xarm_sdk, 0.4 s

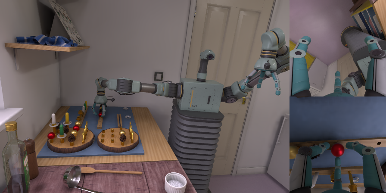R 36 -718 59, 0 0 -100, 92 -39 0, 49, tips 0 -33 147, 28 16 147, -28 16 147. L 421 165 418, 0 0 -100, 0 -100 0, 142, tips 0 82 147, 71 -41 147, -71 -41 147. Base. Camera 1285 -412 568, -96 1 -27, -1 100 8
right.set_servo_cartesian([35.7, -717.8, 58.6, -180.0, 0.0, 67.1])
right.set_gripper_position(296)
right.move_thumb(0.0, -32.7, 146.6)
right.move_index(28.4, 16.3, 146.8)
right.move_middle(-28.5, 16.3, 146.6)
left.set_servo_cartesian([420.8, 164.9, 417.5, -180.0, 0.1, 0.0])
left.set_gripper_position(850)
left.move_thumb(0.0, 82.0, 146.6)
left.move_index(71.1, -41.1, 146.5)
left.move_middle(-71.1, -41.0, 146.5)
base.move(0.0, 0.0, 0.0)

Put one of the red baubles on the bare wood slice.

right.set_servo_cartesian([36.0, -718.3, 54.4, -180.0, 0.1, 67.1])
right.set_gripper_position(297)
right.move_thumb(0.0, -32.6, 146.5)
right.move_index(28.5, 16.3, 146.7)
right.move_middle(-28.6, 16.2, 146.6)
left.set_servo_cartesian([420.5, 165.0, 417.6, -180.0, 0.1, 0.0])
